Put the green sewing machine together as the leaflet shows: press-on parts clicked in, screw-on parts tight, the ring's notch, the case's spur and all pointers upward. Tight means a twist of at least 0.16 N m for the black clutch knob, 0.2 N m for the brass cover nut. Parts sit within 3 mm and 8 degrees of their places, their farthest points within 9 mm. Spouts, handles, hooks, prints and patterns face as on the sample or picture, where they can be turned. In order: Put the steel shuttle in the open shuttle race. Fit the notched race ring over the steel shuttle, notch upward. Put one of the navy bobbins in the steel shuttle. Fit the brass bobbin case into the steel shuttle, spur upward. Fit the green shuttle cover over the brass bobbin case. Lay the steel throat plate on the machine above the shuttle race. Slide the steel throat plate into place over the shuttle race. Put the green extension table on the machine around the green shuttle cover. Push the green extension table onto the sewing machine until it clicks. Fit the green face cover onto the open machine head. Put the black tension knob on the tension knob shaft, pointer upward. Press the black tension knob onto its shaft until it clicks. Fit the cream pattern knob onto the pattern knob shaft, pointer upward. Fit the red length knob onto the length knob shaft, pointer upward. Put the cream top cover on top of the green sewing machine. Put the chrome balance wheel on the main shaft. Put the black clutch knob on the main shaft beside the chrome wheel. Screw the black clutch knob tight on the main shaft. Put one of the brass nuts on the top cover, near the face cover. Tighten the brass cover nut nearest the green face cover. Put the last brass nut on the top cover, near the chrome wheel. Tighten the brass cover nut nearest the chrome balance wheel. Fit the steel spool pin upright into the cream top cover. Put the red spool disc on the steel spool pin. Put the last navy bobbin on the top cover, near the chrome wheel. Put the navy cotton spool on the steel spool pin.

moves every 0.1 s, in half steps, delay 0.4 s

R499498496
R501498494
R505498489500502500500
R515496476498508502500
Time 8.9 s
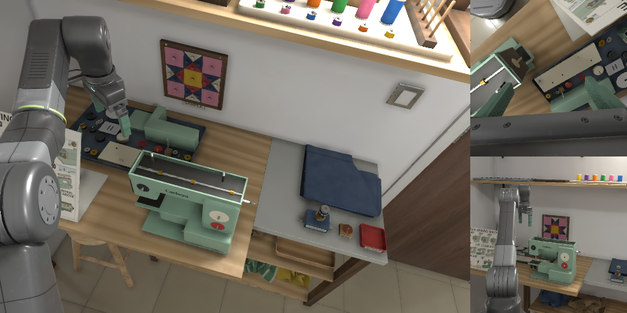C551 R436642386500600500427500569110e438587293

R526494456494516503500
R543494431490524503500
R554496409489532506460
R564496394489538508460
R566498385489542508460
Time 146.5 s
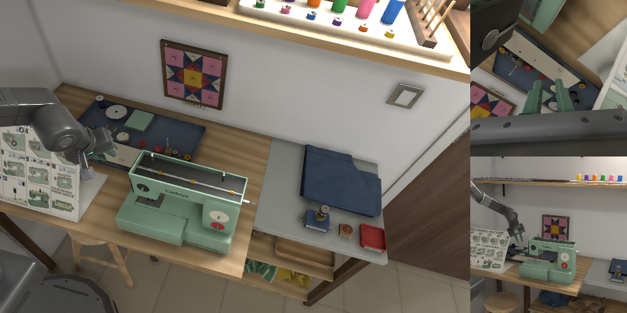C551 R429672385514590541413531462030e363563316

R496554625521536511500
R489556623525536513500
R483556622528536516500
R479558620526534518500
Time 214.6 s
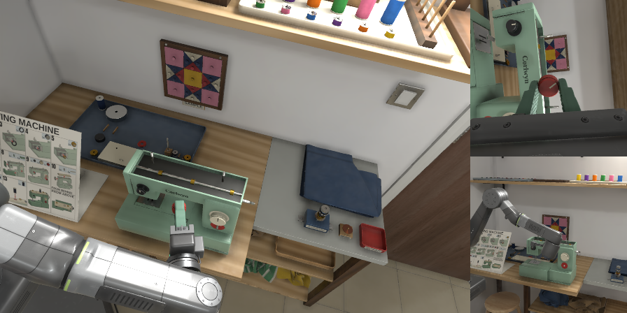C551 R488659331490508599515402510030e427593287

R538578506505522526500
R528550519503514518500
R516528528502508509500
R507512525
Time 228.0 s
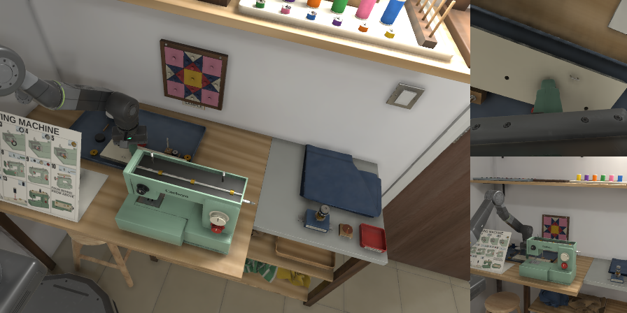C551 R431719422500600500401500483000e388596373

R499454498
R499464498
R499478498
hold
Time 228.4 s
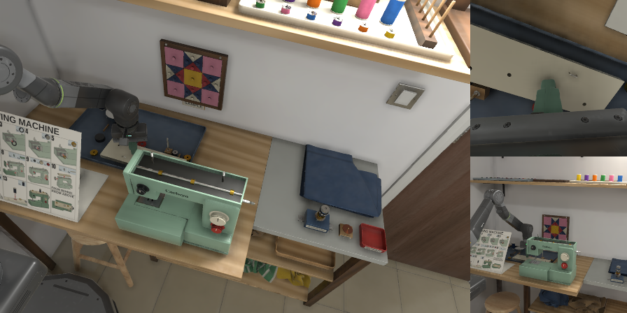C551 R431716422500600500401500483000e387594372

R499496498
R499498498
hold
hold
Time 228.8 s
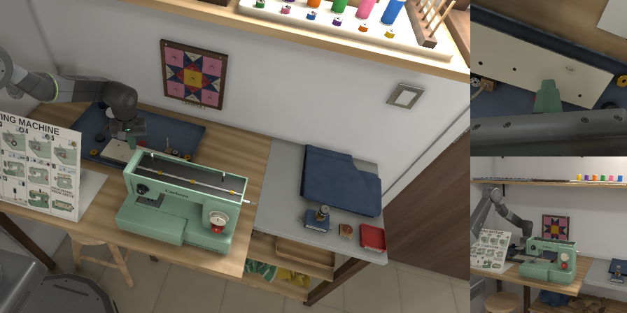C551 R432709422500600500401500483000e385591368

R499498498500496500500
R500498497500492500500
R503498498502482499500
R508498497502468499540
R512498496500452500540
R516498495500438500540
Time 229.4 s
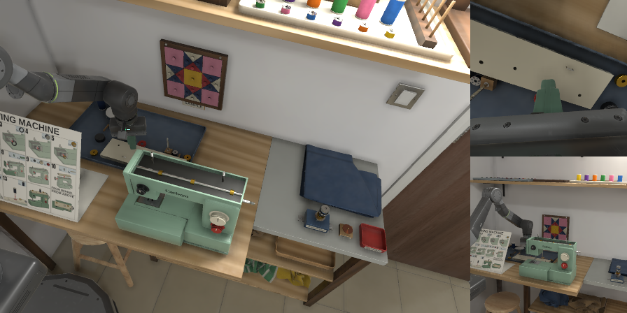C551 R432709422500600500402500480000e385591368

R518498494500428500540
R517496492500424500540
R518498494500426500540
R516498495500432500540
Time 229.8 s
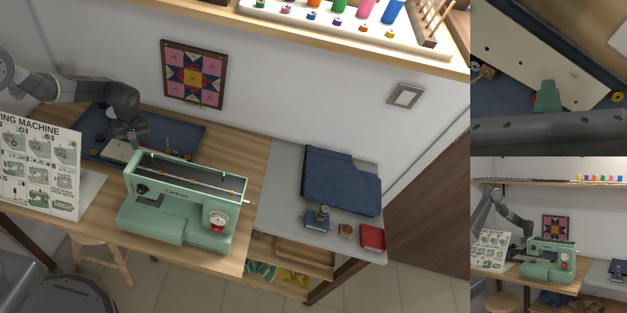C551 R434709422500600500411500454006e386591368

R512498496500446500520
R509498495502460499500
R505498496502476499500
R500498497500488500500
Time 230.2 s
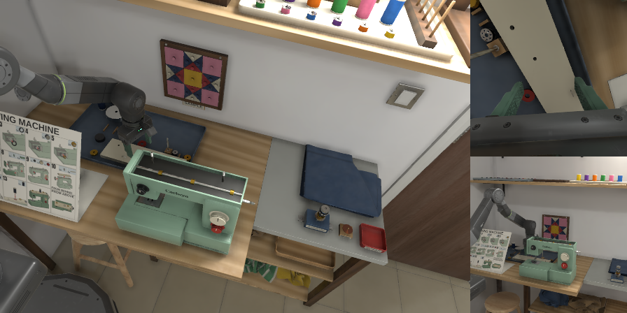C551 R439709421500600500454500411097e389592368

R499498498
hold
hold
R499502498
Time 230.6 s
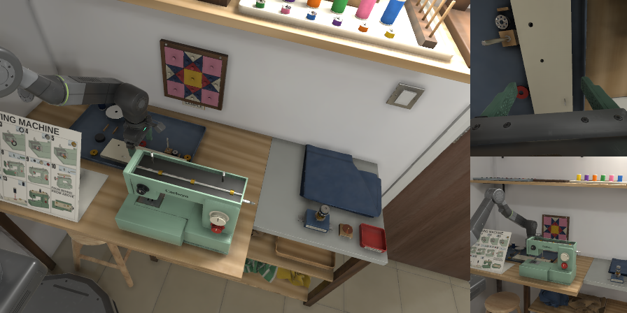C551 R440709420500600501473501404098e390592367

R499508498
R499522498
R499532498499500498500
R498538497
R498540497
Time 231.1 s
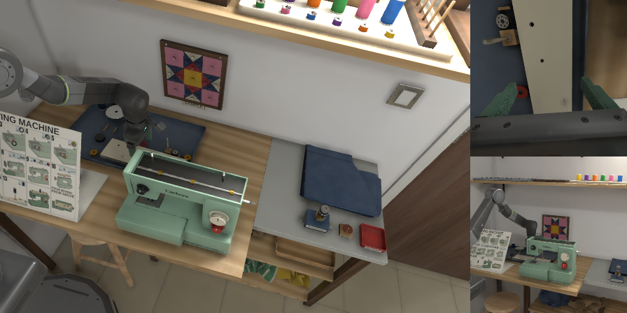C551 R440709420500600500473500404098e390592368

R499536498
R500526500
R499516498
R499508498
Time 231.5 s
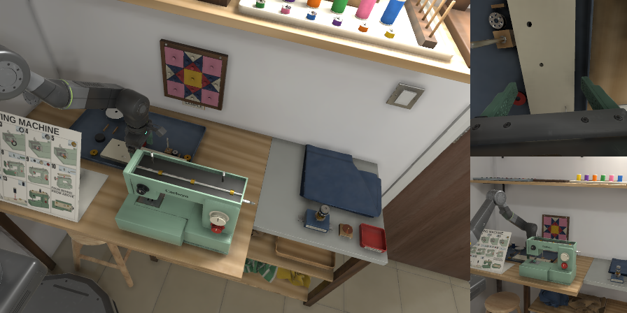C551 R440717420500600500473500404098e392597371

hold
hold
R497498500500500500460
R497498500500500500460
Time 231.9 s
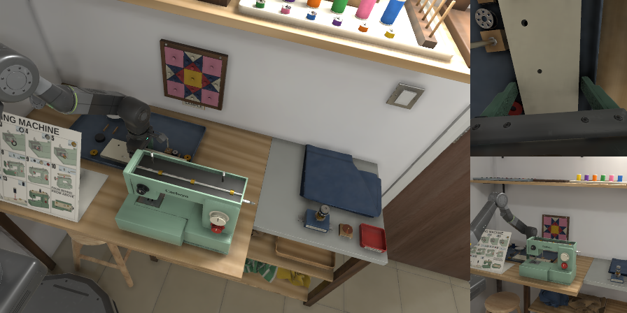C551 R440722420500600500473500404098e393599373

R499498498500500500460
R499498498
R499498498502500499460
R499498498502500499490
R499498498500500500490
R499498498500500500490
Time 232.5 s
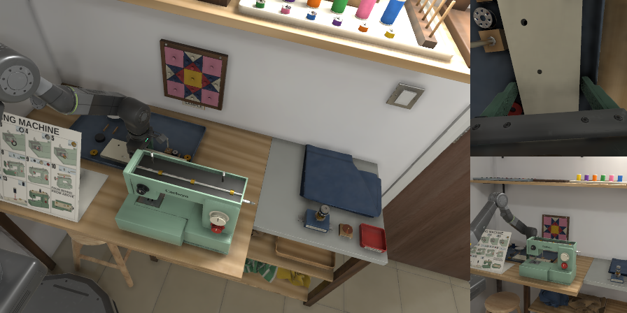C551 R440722420500600500473500404096e393599373

hold
hold
hold
hold
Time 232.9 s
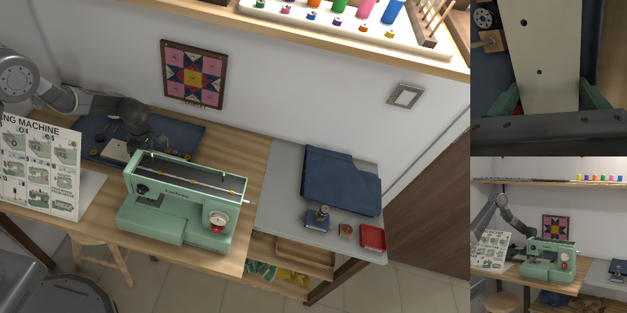C551 R440722420500600500473500404087e393599373

R497498500
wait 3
R499490498
R499480498
R499456498
R499436498
R499420498
R499416498
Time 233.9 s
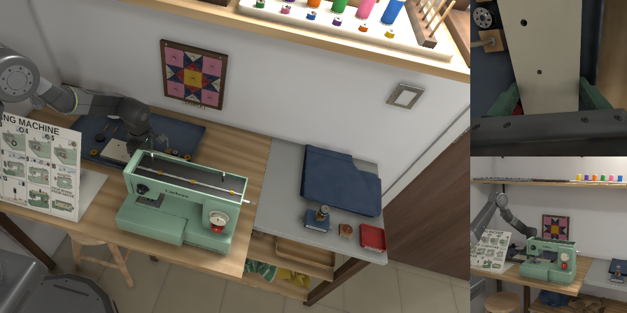C551 R440722420500600500473500404087e393599373

R499418498
R502422496
R511428491503498498500
R523432484506498495500
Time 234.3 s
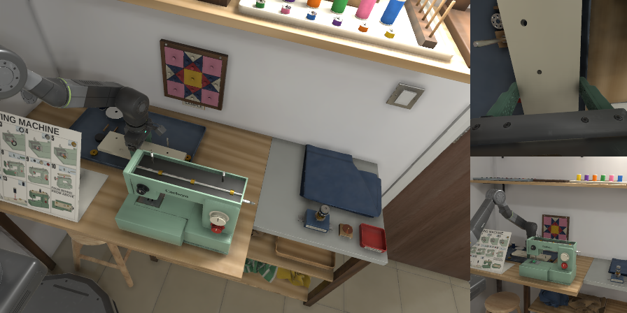C551 R440708420500600500473500404087e389591366

R537422476509498493500
R548408470513498490500
R556394464516498488500
R559388462519498485500
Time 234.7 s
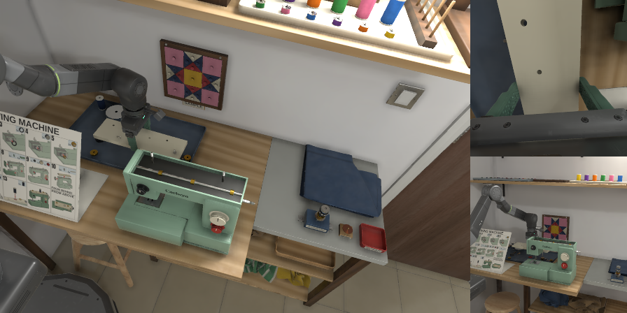C551 R441694419501600501474501404087e387586361

R561384461519500485500
R561386458517500487500
R561394445513498490500
R559402429505498494500
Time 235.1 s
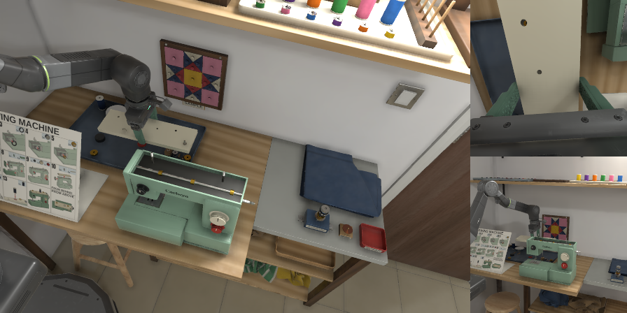C551 R453672412509599512476514404087e385576346

R554414413496500498500
R550426398487500503500
R545444384481500508500
R540460375477500510500
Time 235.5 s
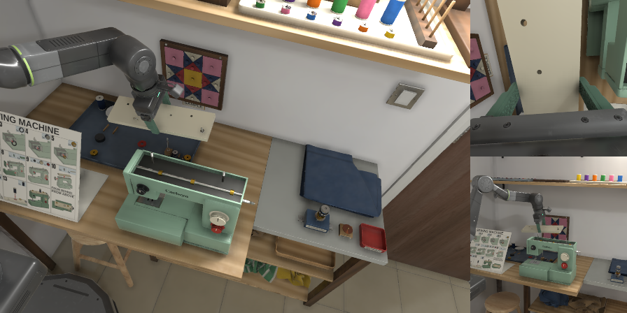C551 R467649402517596523479527406087e384571334

R539484371477502513500
R540508373479502516500
R543536389485502514500
R542554407490502510500
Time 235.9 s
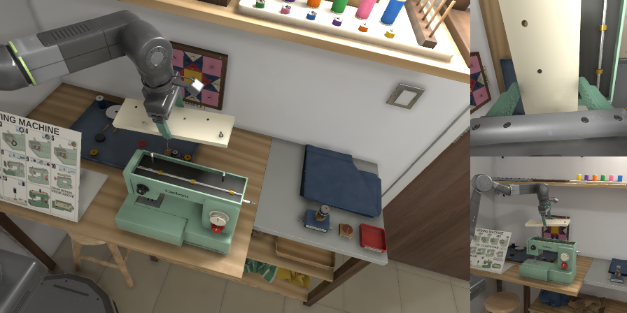C551 R477635382514598515479518404087e387571330

R535554430495502506500
R525544450498502504500
R514526472
R505512486501500502500
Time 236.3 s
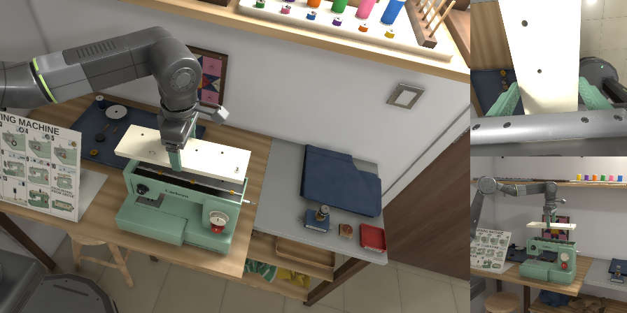C551 R488638354503600501476502403087e398575325

R499502496
hold
hold
hold
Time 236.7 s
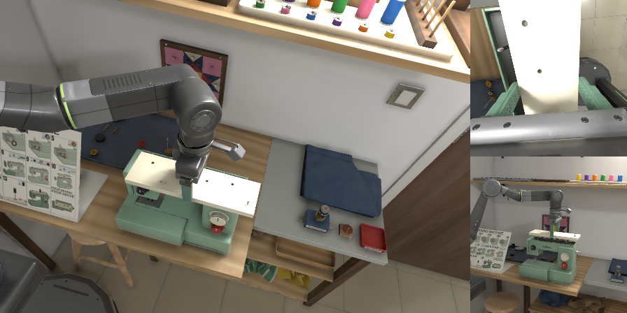C551 R493646345500600500476500403087e402576324

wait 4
R495498504
R495498509
R492500522499500498500
R487502535
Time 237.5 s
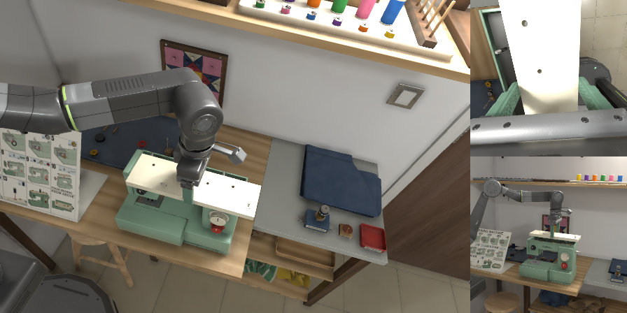C551 R493647344500600500476500403087e403577324

R483504546499498498500
R482504549
R483504546500500497500
R485502539
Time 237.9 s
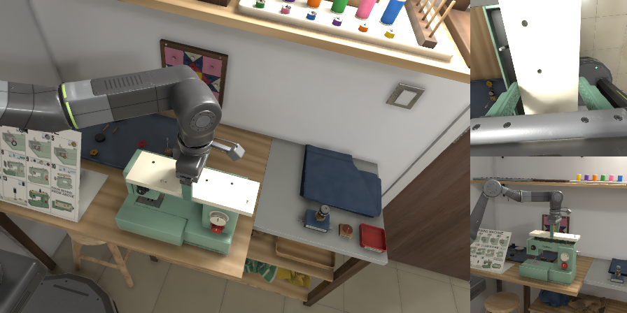C551 R492648348500600500475500403087e402577325

R490500526
R494500512
R495498504
hold
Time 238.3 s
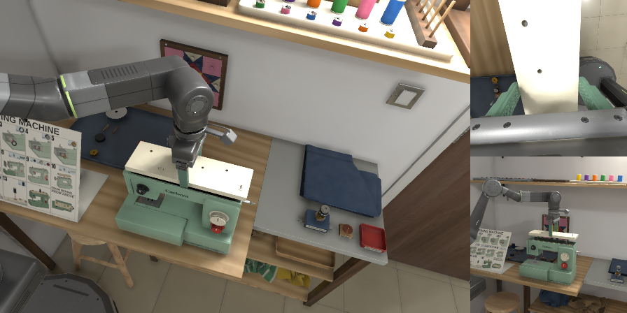C551 R489649358502600499476500403087e401577329

hold
hold
R498498497
R498502497
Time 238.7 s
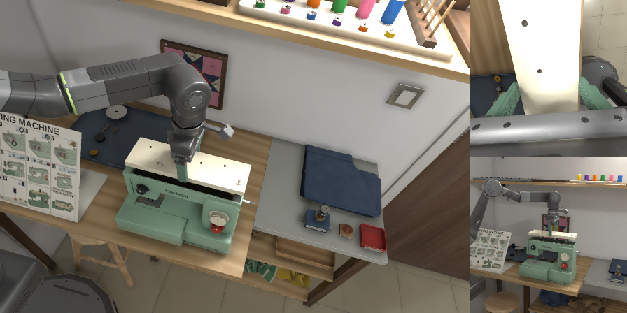C551 R488650361502600499476500403087e400577330

R498506497
R499506498
R499506498
R499506498
R497506500
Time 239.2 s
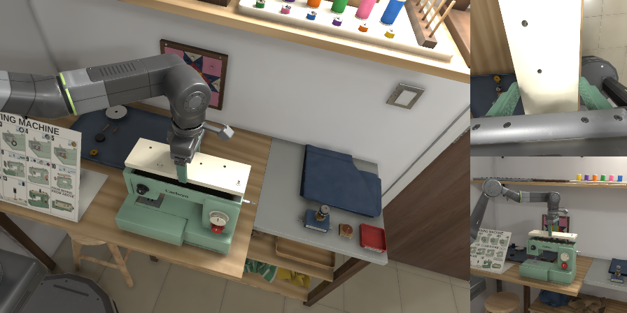C551 R488651361502600499476500403087e400577330

R497504500
R496504498
R498506497
R499504498
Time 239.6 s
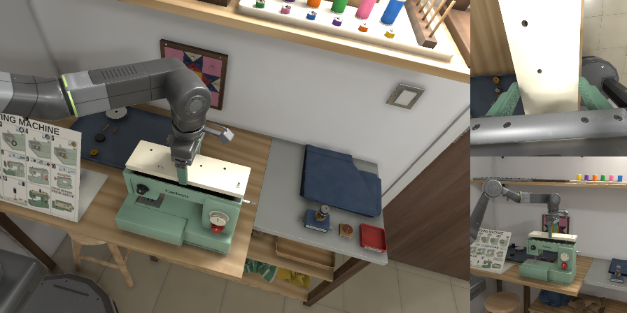C551 R488652361502600499476500403087e401577331

R500502497
hold
R493498498
R494498499
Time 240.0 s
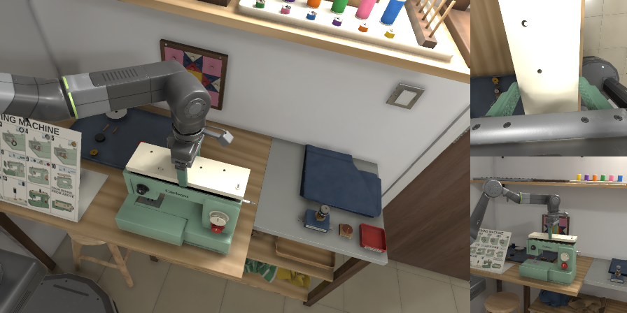C551 R488654361502600499476500403087e401577331

R498498501
R500500500
R498500497
hold
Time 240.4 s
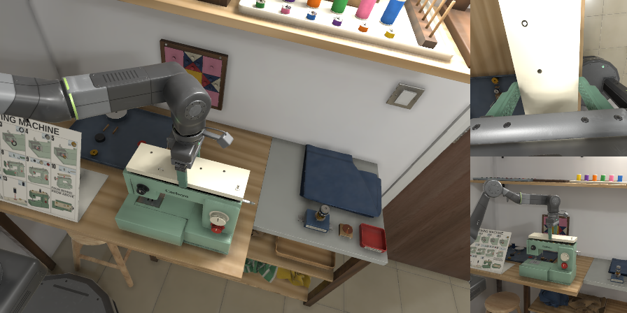C551 R488655361502600500476500403087e401578331

R496498501
hold
R500500497
R499500496
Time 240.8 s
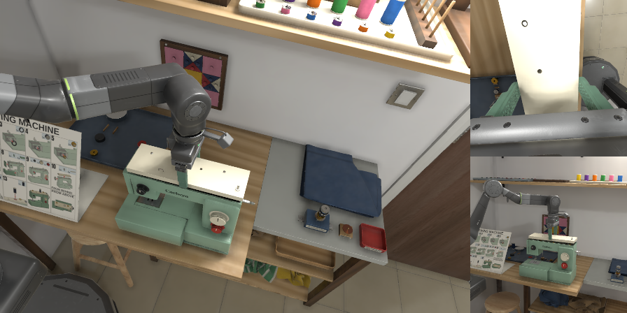C551 R488655361502600499476500403087e401578331

R494498499
R493500501
R497504500
R499506498
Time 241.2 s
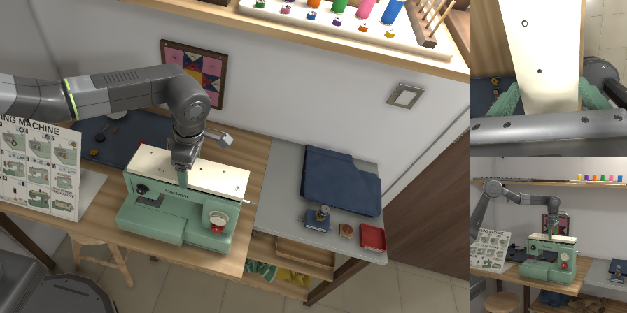C551 R488656361502600500476500403087e401578331

R499506498
R498504497
R496502498
R497502500
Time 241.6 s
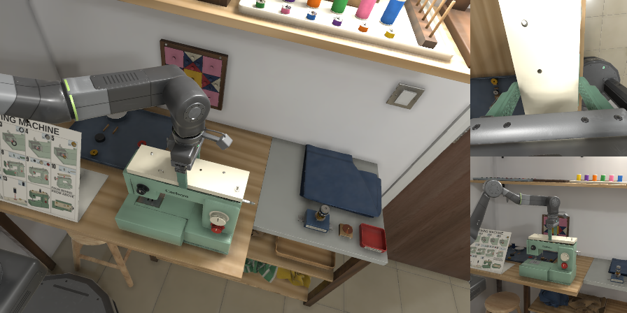C551 R488657361502600499476500403087e401578331

hold
R499502498
hold
R499502498
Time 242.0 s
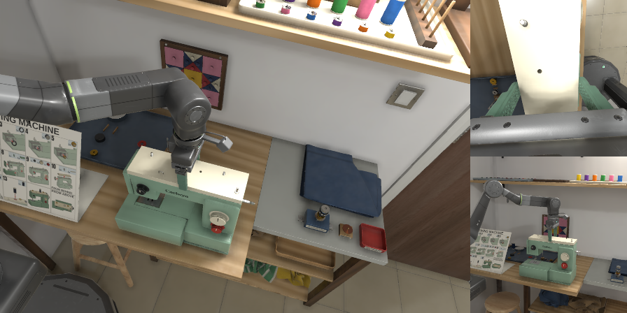C551 R488658361501600500476500403087e402578331

hold
hold
R499500498
R499498498499500498510
R499498498499500498508
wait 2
R496496498
